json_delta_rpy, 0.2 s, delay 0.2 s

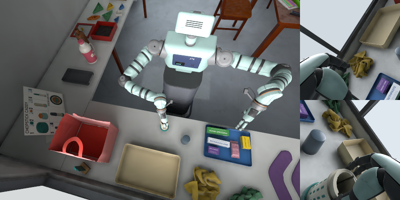R 501 -63 175, -1 1 -100, 93 38 -1, 51, tips 12 7 106, 23 69 106, 3 72 106. L 465 343 393, 0 0 -100, -96 29 0, 81, tips 13 10 103, 18 -89 104, 3 -90 105. Base. Camera 789 -21 1183, -39 -17 -91, -24 97 -7

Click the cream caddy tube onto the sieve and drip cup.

{"right": {"position": {"x": -0.2, "y": 1.0, "z": -12.8}, "grip": 0.44}}
